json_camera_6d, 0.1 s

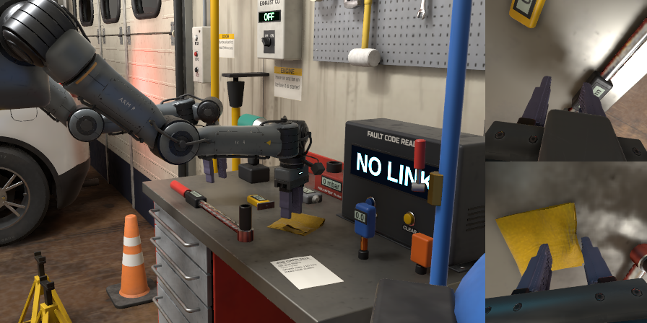R 129 131 1408, 0 97 23, -60 18 -78, 42. L -81 45 1634, 7 95 29, -69 26 -68, 42. Base. Camera 493, 0 -98 -22
{"right": {"position": [0.129, 0.131, 1.408], "rotation": [0.800, 0.132, -0.585, -0.600, 0.183, -0.779], "gripper": 0.042}, "left": {"position": [-0.081, 0.045, 1.634], "rotation": [0.721, 0.154, -0.676, -0.689, 0.260, -0.676], "gripper": 0.042}, "base": [0.000, 0.000, 0.000]}

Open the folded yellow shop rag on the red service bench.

{"right": {"position": [0.132, 0.163, 1.407], "rotation": [0.794, 0.133, -0.592, -0.607, 0.202, -0.769], "gripper": 0.042}, "left": {"position": [-0.081, 0.045, 1.633], "rotation": [0.721, 0.153, -0.676, -0.689, 0.259, -0.677], "gripper": 0.042}, "base": [0.000, 0.000, 0.000]}
